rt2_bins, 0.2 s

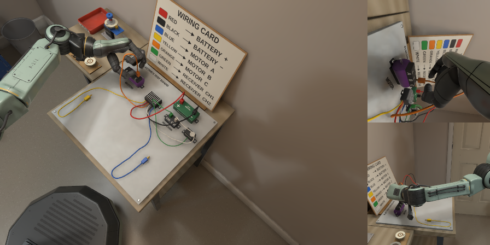R 709 -114 87, -13 -85 -51, 94 -26 20, 9, tips 22 36 128, 24 76 130, 8 52 88, -14 49 79. Base. Camera 315 -431 717, 42 12 -90, 45 -89 9

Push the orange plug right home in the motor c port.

0 128 128 128 128 128 128 236 128 128 128 128 128 128 128 127 129 128 128 128 128 128 128
